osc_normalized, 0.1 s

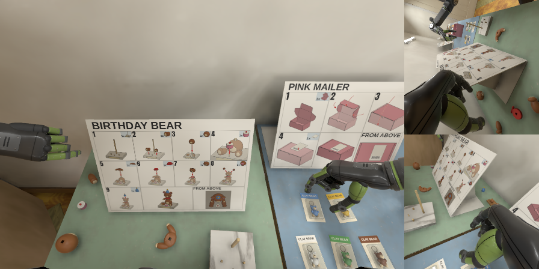R 254 -293 152, -30 32 -90, 71 70 1, 32, tips 15 14 124, 15 79 125, 6 44 75, -10 40 66, -21 39 60. L 361 354 205, 53 -19 -83, 27 96 -4, 36, tips 15 -11 124, 15 -82 125, 6 -43 74, -10 -40 66, -21 -39 60. Base. Head 0 53. Camera 94 1 628, 60 0 -80, 0 -100 0

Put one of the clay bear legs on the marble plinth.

[0.000, 0.000, 0.000, 0.000, 0.000, 0.000, 0.34, 0.000, 0.000, 0.000, 0.000, 0.000, 0.000, 0.000, 0.000, 0.000, 0.000, 0.000, 0.000, 0.000, 0.000, 0.000, 0.017, 0.024, -0.059, 0.000, 0.000, 0.000, 0.24, 0.000, 0.000, 0.000, 0.000, 0.000, 0.000, 0.000, 0.000, 0.000, 0.000, 0.000, 0.000, 0.000, 0.000, 0.000, 0.000, 0.000, 0.000, 0.000, 0.000]
